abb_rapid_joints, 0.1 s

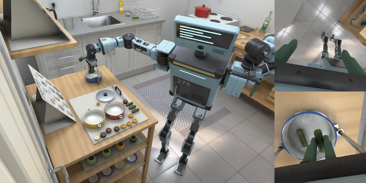R joints 101 103 -90 69 -90 79 -15, 230 -805 69, -4 -11 -99, -33 -94 12, 18. L joints 18 140 40 105 147 -97 41, 341 265 435, 0 0 -100, 0 -100 0, 110. Torso joints 439. Base. Camera 1240 226 970, -69 -39 -62, -53 84 6
T_ROB_R: MoveAbsJ [101.1,103.4,-89.9,68.8,-90.0,78.5,-14.8], vmax, fine, tool0;
T_ROB_R: g_MoveTo 17.5;
T_ROB_L: MoveAbsJ [18.0,140.5,39.7,105.2,146.8,-97.0,40.5], vmax, fine, tool0;
T_ROB_L: g_MoveTo 110.0;
Set_torso [438.5];
Set_base [0.0,0.0,0.0];

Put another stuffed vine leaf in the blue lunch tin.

T_ROB_R: MoveAbsJ [99.2,102.2,-94.5,67.8,-87.1,72.5,-14.7], vmax, fine, tool0;
T_ROB_R: g_MoveTo 16.5;
Set_base [-0.1,-0.2,0.0];
